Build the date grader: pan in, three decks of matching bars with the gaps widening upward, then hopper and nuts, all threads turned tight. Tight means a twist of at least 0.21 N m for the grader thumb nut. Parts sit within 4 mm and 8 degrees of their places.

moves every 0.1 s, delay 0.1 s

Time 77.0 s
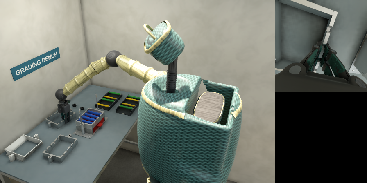C530 R355765602499600500585500447008e457641611

hold
R500488500
R502475499
R510461499500499500500
R520452497501497501500
R529450497
R535455496501497501500
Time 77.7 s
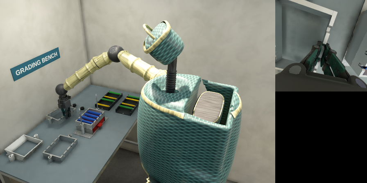C530 R360752601500600499586500449008e462630614

R537459496500497501500
R536459496500497501500
R536458495
R535456493501497501500
R534455492501497501500
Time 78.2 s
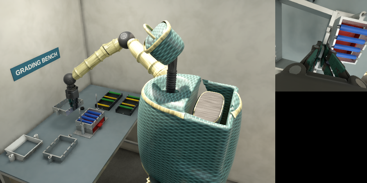C530 R376732599499600500588501453008e481610621

R534456491500497501500
R535458490500497500500
R538461489501497500500
R541467487501497501500
R544473485
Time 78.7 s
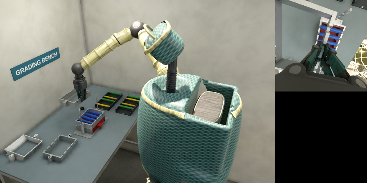C530 R397709595499600500591501458008e500594625

R545483485500498501500
R542492486500497501500
R531501489
R519504492
R509503495
